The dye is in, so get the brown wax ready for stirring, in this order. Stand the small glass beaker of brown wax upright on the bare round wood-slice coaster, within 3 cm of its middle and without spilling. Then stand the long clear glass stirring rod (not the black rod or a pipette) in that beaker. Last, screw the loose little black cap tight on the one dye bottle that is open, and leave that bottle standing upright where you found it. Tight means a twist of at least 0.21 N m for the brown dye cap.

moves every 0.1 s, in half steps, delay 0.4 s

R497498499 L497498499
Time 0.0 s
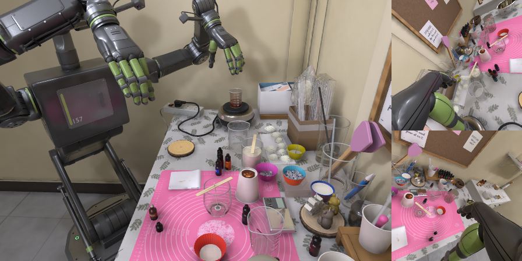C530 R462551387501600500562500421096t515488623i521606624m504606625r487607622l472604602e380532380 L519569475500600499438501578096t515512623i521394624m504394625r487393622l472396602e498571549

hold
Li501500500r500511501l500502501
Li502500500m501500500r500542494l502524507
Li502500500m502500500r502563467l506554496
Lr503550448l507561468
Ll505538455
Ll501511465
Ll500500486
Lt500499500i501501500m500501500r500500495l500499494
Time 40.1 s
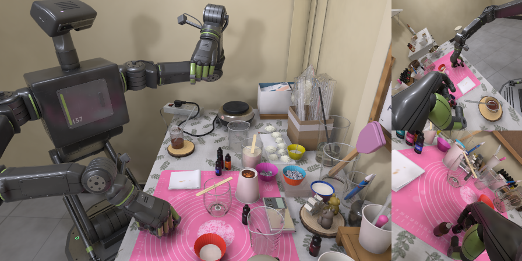C530 R467639363500600500600500490017t517524606i517569608m506544574r490540566l479539560e367588358 L495573454480598505521500598020t517478607i517428608m507456574r490459566l478461559e510584523

Rt500502500i501495500
Rt500503500i501495500
Rt500501500i500498499
Rt500503498i500496497m500500497r500500497l500500498
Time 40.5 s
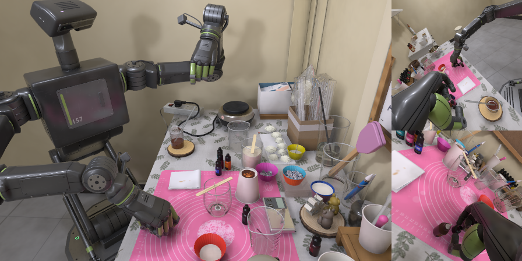C530 R467639363499600500600501490009t518529606i518563608m506543574r490540566l479539560e367587358 L495573454480598505521500598020t517478607i517428608m507456574r490459566l478461559e510584523

Rt501507496i501493495l501500497
Rt501506497m500500497r500500497
Rt501507497i502491496m500500497r500500497l501501497
Rt500507498m500500497r500500497
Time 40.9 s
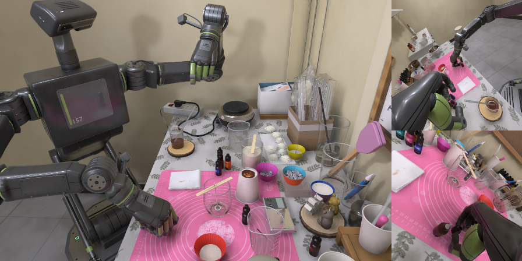C530 R467639363499600500600501490007t517530607i518560608m506543574r490540566l478539560e367587358 L495573454480598505521500598020t517478607i517428608m507456574r490459566l478461559e510584523

Rm500500497r500500497l500500498
Rm500500497r500500497l500500498
hold
Rm500500497r500501497l500501498
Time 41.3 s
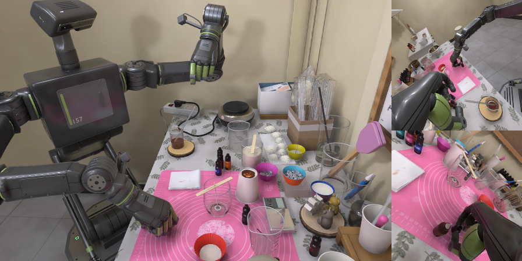C530 R467639363499600500600501490005t519532606i518560608m506544570r490540562l479540556e367587358 L495573454480598505521500598020t517478607i517428608m507456574r490459566l478461559e510584523

hold
hold
Rm500501498r500501499l500501499
R498500501
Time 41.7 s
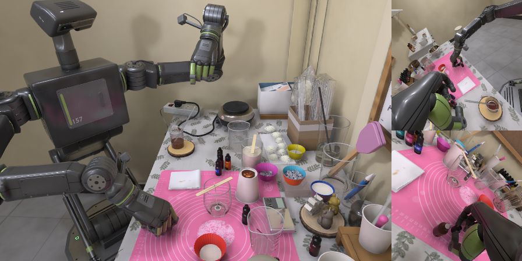C530 R467639363499600500600501490005t519532606i519560608m506544566r490540559l479540553e367587358 L495573454480598505521500598020t517478607i517428608m507456574r490459566l478461559e510584523

hold
Rr499501499l500500499
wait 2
R498474501
R496446501
R496418506
R490410514
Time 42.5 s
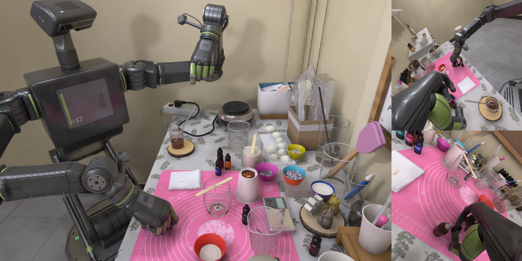C530 R467639363500600500600500490005t519532606i519560608m506545563r490542556l478542551e367587358 L495573454480598505521500598020t517478607i517428608m507456574r490459566l478461559e510584523

R480438533500504500500
R471476547500506500500
R476506539
R488512519502502499500
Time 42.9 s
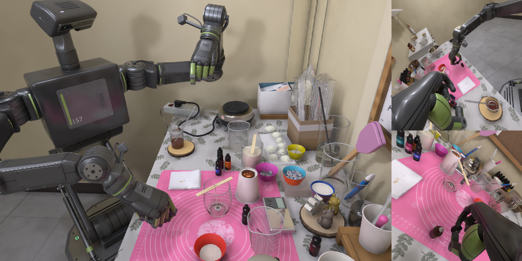C530 R467629363500600500600500490005t519532606i519560608m506545563r490542556l478542551e367583358 L495573454480598505521499598020t517478607i517428608m507456574r490459566l478461559e510584523

R495510508
hold
hold
hold
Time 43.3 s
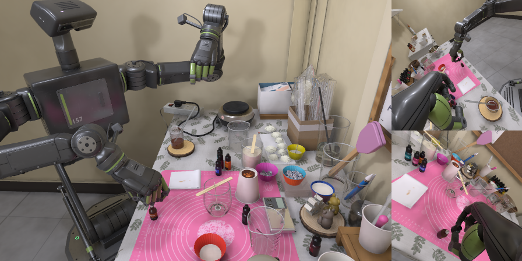C530 R462622371500600499599500487005t519532606i519560608m506545563r490542556l478542551e364579357 L495573455480598505521500598020t517478607i517428608m507456574r490459566l478461559e510584523

R498504501
R500510500
R500514500
R498512501
hold
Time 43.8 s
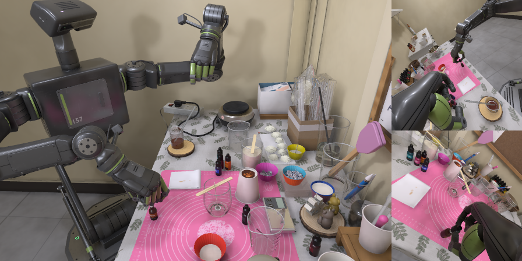C530 R462623372500600500599500487005t519532606i519560608m506545563r490542556l478542551e364580357 L495573454480598505521500598020t517478607i517428608m507456574r490459566l478461559e510584523

hold
R497498499499500498500
hold
hold
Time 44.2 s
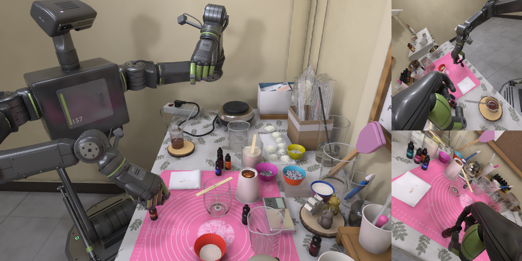C530 R462626372500600500599500487005t519532606i519560608m506545563r490542556l478542551e364581357 L495573454480598505521500598020t517478607i517428608m507456574r490459566l478461559e510584523

R498498501
R498502501
R498508501
R498510501
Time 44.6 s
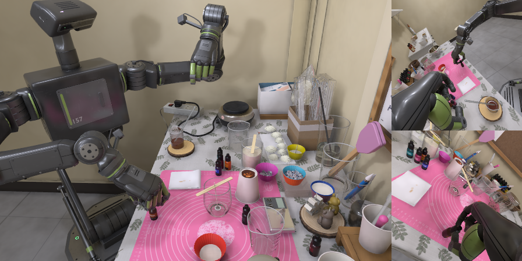C530 R462627372500600500599500487005t519532606i519560608m506545563r490542556l478542551e364581357 L495573454480598505521500598020t517478607i517428608m507456574r490459566l478461559e510584523

R498508501
R496506501
R496506501
R497498499
hold
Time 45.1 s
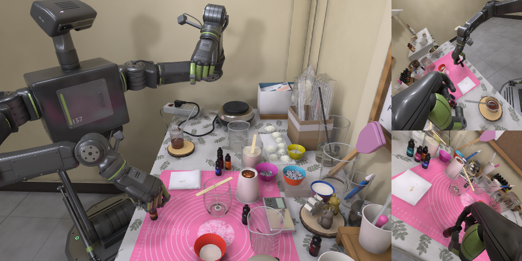C530 R462628372500600500599500487005t519532606i519560608m506545563r490542556l478542551e364582357 L495573454480598505521500598020t517478607i517428608m507456574r490459566l478461559e510584523

hold
hold
hold
hold
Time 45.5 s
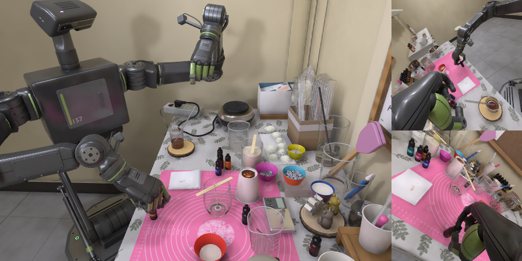C530 R462629372501600500599499487005t519532607i519560608m506545563r490542556l478542551e363582357 L495573455480598505521500598020t517478607i517428608m507456574r490459566l478461559e510584523

Rt499508496i501490495r500501500
R496502501t499509495i501489494
R496504501i502488493
R497506499
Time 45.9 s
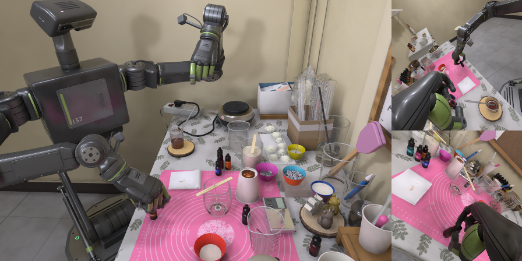C530 R462629372500600500599500487005t519532606i519560608m506545563r490542556l478542551e364582357 L495573454480598505521500598020t517478607i517428608m507456574r490459566l478461559e510584523

R497508499500508500500
R496508500501538502500
R494508500501570502500
R494508500499586503500
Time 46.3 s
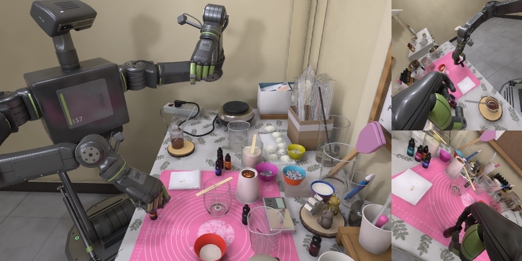C530 R462629372501600500599499487005t518532606i518560608m506545563r490543556l478542551e363583357 L495573455480598505521500598020t517478607i517428608m507456574r490459566l478461559e510584523

R496508500499590503500
R496506500500590500500
R496506500500588500500
R496508501499590503500
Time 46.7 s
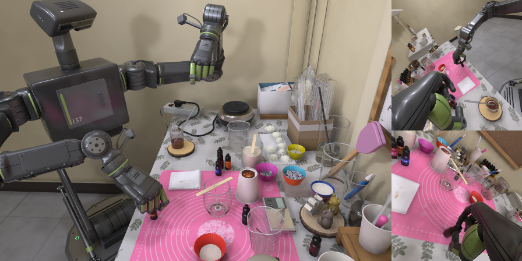C530 R462629372501600500589500454005t518532606i518560608m506545563r490543556l478542551e366582357 L495573455480598505521500598020t517478607i517428608m507456574r490459566l478461559e510584523

R496508501499592503500
R496506501499590503500
R498508501500590500500
R498508501500590500500
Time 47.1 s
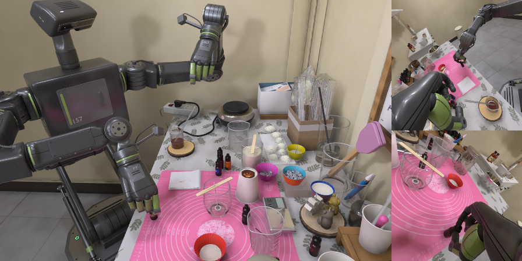C530 R461629372501600501543500410005t518532606i518560608m506545563r490543556l478542551e378581361 L495573455480598505521500598020t517478607i517428608m507456574r490459566l478461559e510584523

R496506501499588503500
R496506501499590503500
R497504499498590501500
R499504498500590500500
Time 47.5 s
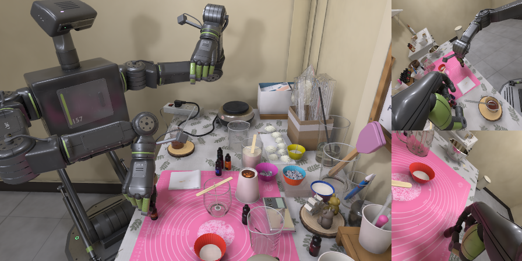C530 R461630373501600500479501402005t518532606i518560608m506545563r490543556l478542551e393583370 L495573455480598505521500598020t517478607i517428608m507456574r490459566l478461559e510584523

R499504498500590500500
R497506499500590500500
R499504498499580498500
R499502498499550498500
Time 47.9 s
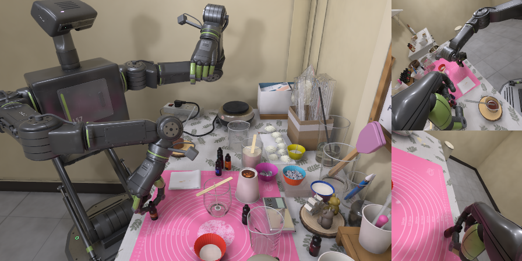C530 R461630374500600500424500435005t518532606i518560608m506545563r490543556l478542551e405576380 L495573455480598505521500598020t517478607i517428608m507456574r490459566l478461559e510584523

R500502500
hold
hold
R498498501
